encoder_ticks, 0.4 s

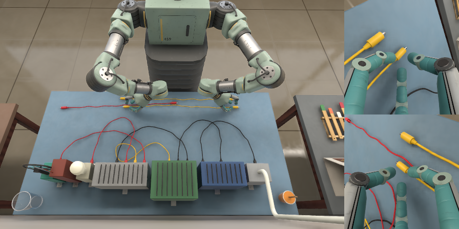R joints 94 15 -133 123 126 -117 62, 331 -249 42, -5 -71 -70, 5 70 -71, 23, tips 0 -20 146, 18 10 146, -17 10 146. L joints 93 27 -135 129 118 -123 60, 326 317 42, -1 71 -70, 0 70 71, 23, tips 0 20 146, 17 -10 146, -17 -9 147. Torso joints 379. Base. Camera 860 -24 1007, -44 1 -90, 0 100 1
3112,2221,536,3442,3478,717,2748,23,0,-20,146,18,10,146,-17,10,146,3103,2359,512,3519,3389,648,2726,23,0,20,146,17,-10,146,-17,-9,147,379,0,0,2048

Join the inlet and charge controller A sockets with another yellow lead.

3072,2200,483,3456,3438,656,2780,23,0,-19,147,18,10,146,-17,10,146,3056,2345,482,3469,3393,599,2758,23,0,20,146,17,-10,146,-17,-10,147,379,0,0,2048
